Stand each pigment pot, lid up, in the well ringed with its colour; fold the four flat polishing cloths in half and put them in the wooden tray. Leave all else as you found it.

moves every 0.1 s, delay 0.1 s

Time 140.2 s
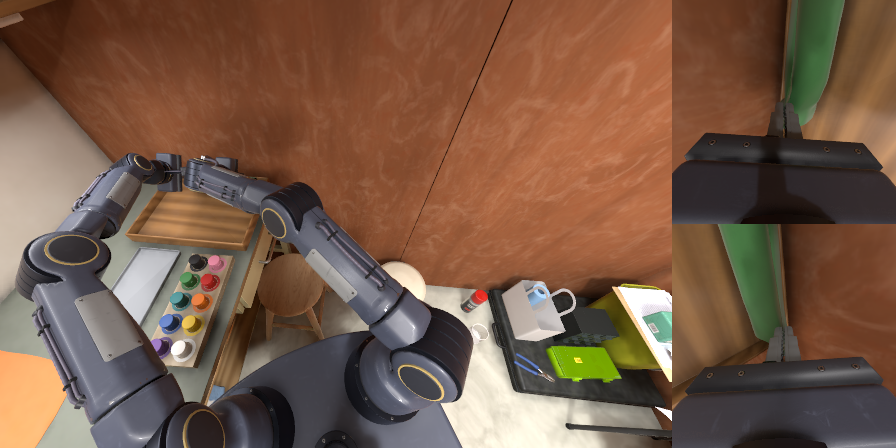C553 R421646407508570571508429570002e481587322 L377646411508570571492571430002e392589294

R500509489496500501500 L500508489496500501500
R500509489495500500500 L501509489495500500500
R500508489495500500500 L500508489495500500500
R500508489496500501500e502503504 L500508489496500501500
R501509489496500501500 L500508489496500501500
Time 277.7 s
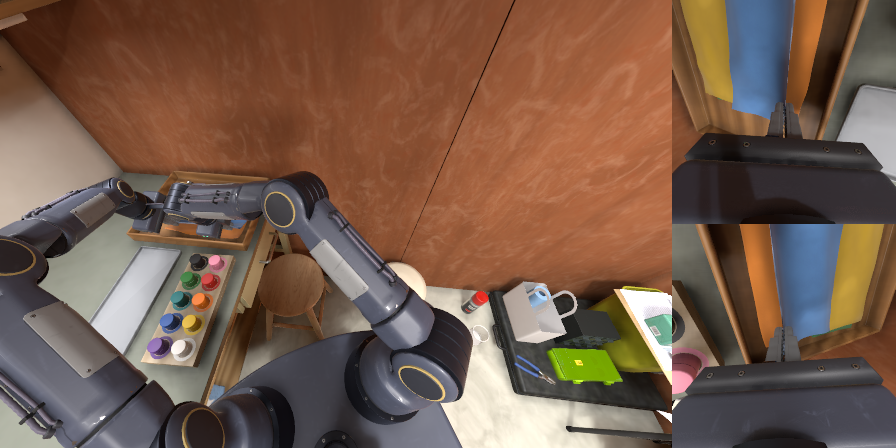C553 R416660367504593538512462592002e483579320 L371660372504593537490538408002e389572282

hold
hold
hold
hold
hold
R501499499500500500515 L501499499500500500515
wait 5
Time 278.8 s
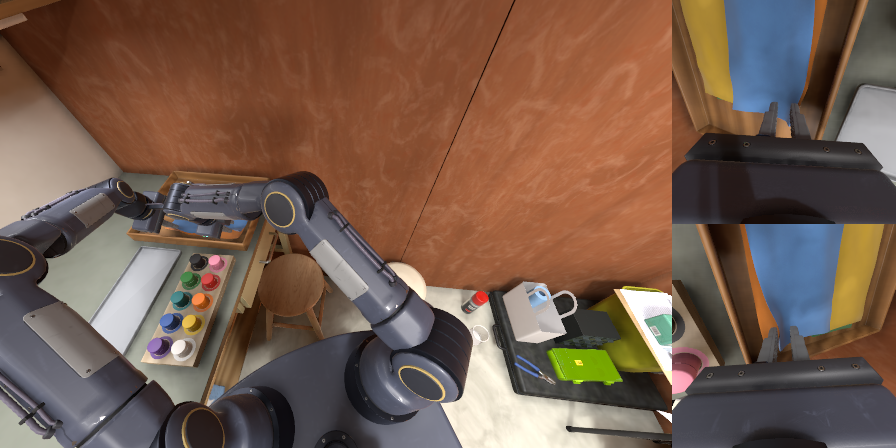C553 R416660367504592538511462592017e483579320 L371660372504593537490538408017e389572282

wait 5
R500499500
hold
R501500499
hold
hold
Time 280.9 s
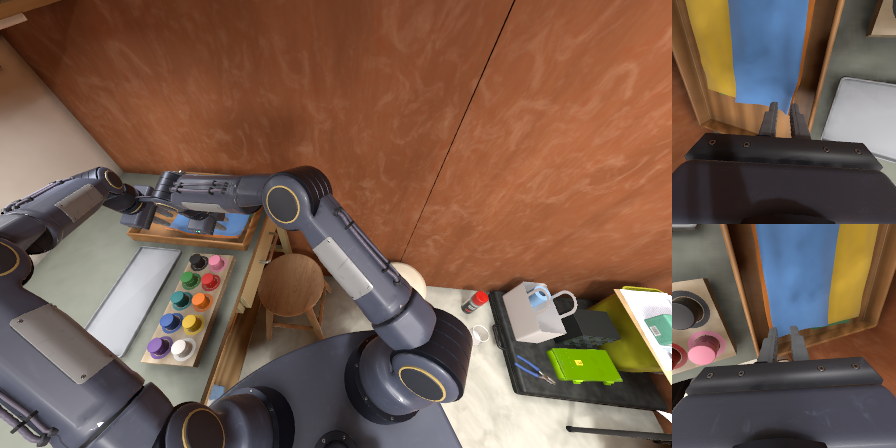C553 R415649363503595530512470595017e486574320 L371649367503595530489530405017e392566280

R508475491491499501516 L506474489491499501516
R516476489492498501500 L512476485492498500500
R523479485493497500530 L517478482493497500514
R527482484494497500500 L520482478494497501500
R529484483495497500519e530480506 L522484478495497501515
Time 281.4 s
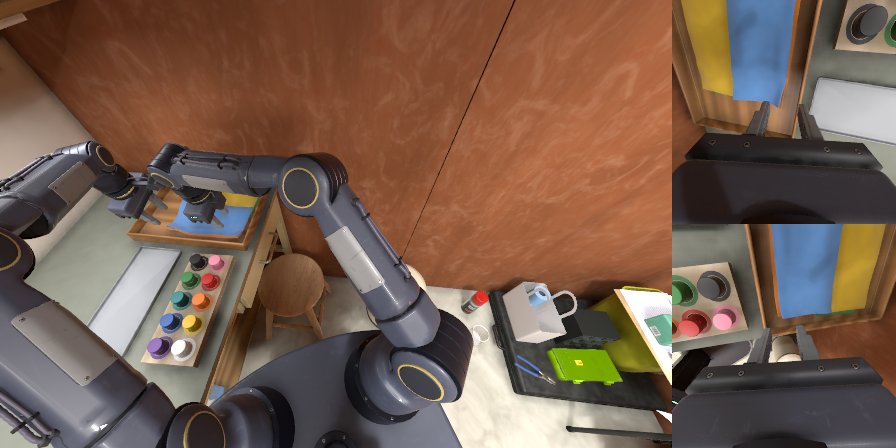C553 R421639358501598518509482598042e493568321 L374639361502598517492517402047e397561279

R531484483496496500500 L523484477496496500500
R530484483496496500515 L523484477496496500515
R530485483496496500500 L523484477496496500500
R531485483495497500515 L523484477495496500515
R531485483495497500500 L523484477495497500500
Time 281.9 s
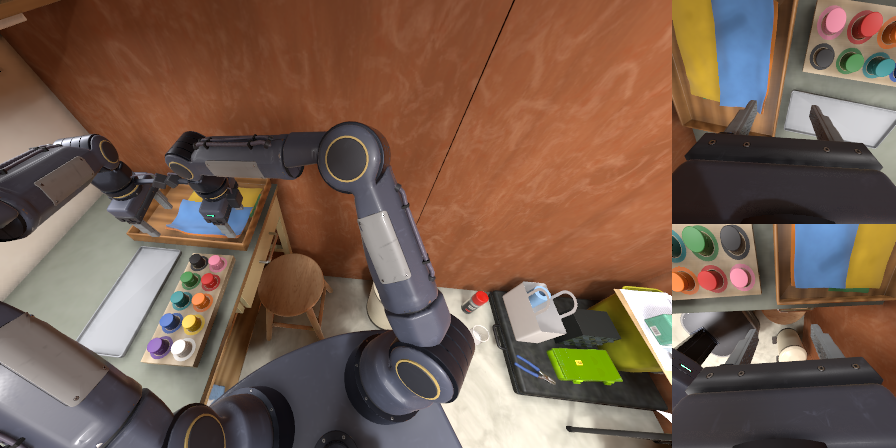C553 R437630349500600510502490600083e512555322 L386630349500600509499509400083e403549269

R530484483496496500511 L522485477496497500511
R527486485496496500500 L520486479496497500500
R524488486497497500507 L518487482496497500507
R519491489497498500500 L515490486497497500500
R516492491498498500500 L512492488498498500500
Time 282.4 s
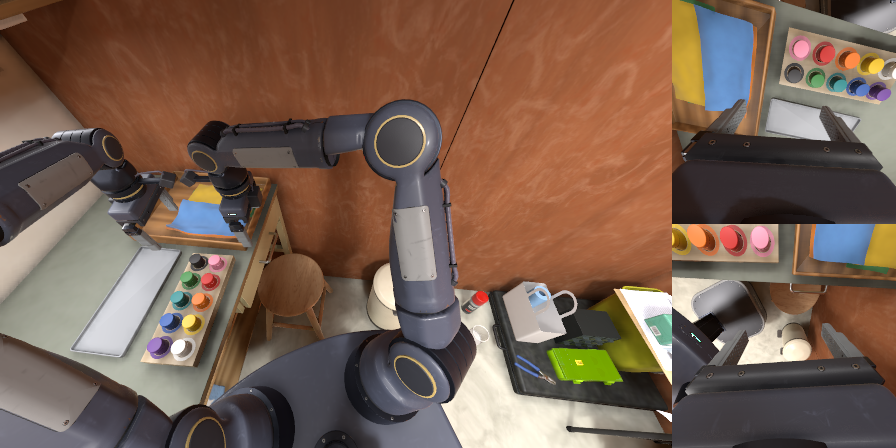C553 R450623341499600503496497600108e525548319 L396623339499600502504502400108e407543262

R511494494498499499500 L508494491
R506496496 L505496495499499499500
R503498498 L503498498
L501499499500500500500
L501499499
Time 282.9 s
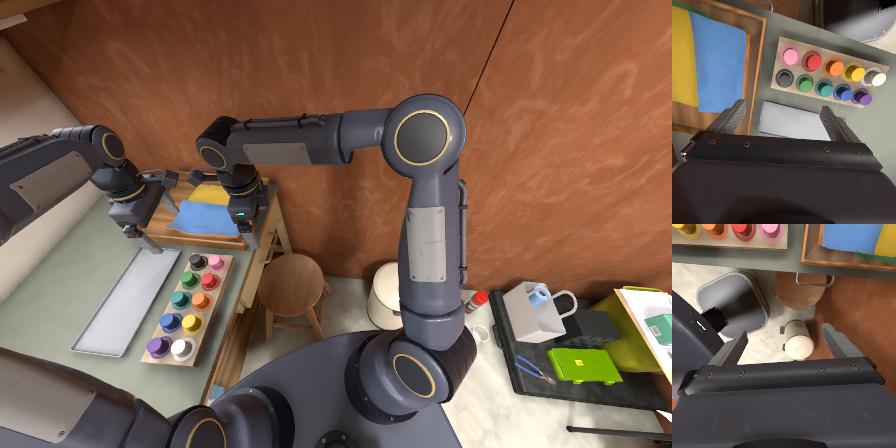C553 R454621339500600501495499600108e528547318 L399621336500600500507500400108e408542260

hold
hold
hold
hold
hold
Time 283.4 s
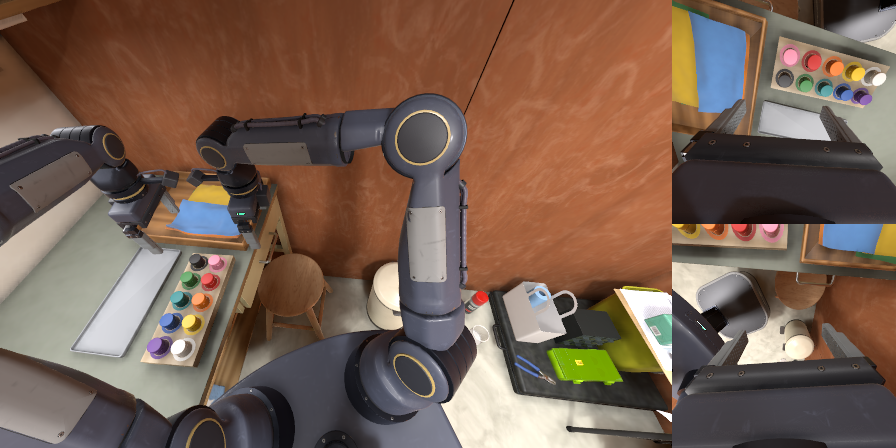C553 R454621339500600501495499600108e528547318 L399621336500600500506500400108e408542260

hold
hold
hold
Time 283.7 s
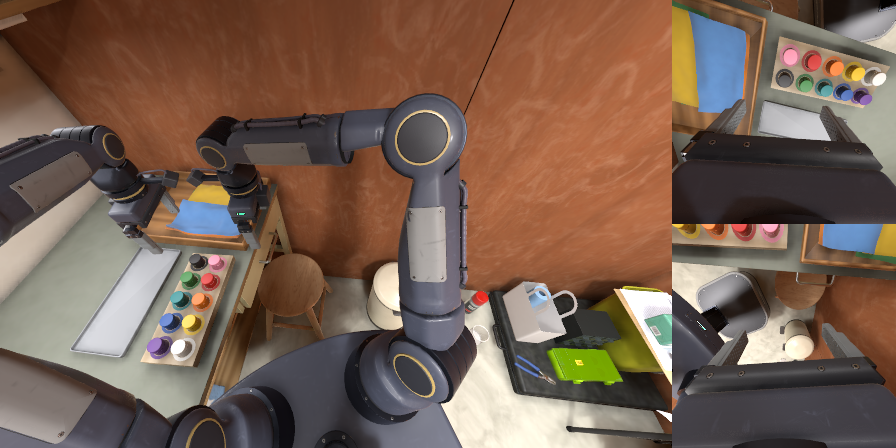C553 R454621339500600501495499600108e528547318 L399621336500600500506500400108e408542260

hold
hold
hold
hold
hold
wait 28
done
